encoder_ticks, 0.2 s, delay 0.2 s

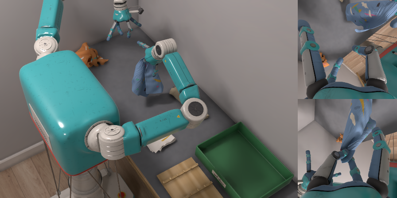R joints 85 29 -54 96 -85 70 82, 420 80 324, -1 62 -79, -100 -1 1, 0, tips 0 -5 124, 76 0 122, 0 5 128, -85 0 118. L joints 100 79 -77 107 -56 84 -30, 413 254 353, -4 -29 -96, 18 -95 27, 36, tips 0 24 123, 95 0 110, 0 -25 123, -96 0 108. Torso joints 433. Base. Camera -270 -937 1484, 37 53 -76, 83 -55 2
3017,2381,1435,3140,1079,2847,2980,0,0,-5,124,76,0,122,0,5,128,-85,0,118,3190,2952,1168,3268,1415,3003,1702,36,0,24,123,95,0,110,0,-25,123,-96,0,108,433,0,0,2048

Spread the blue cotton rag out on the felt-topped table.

3095,2374,1431,3093,1126,2941,2985,0,0,16,111,76,0,122,0,-29,105,-85,0,117,3173,2981,1133,3273,1455,2937,1822,36,0,25,123,97,0,108,0,-25,123,-97,0,109,434,0,0,2048
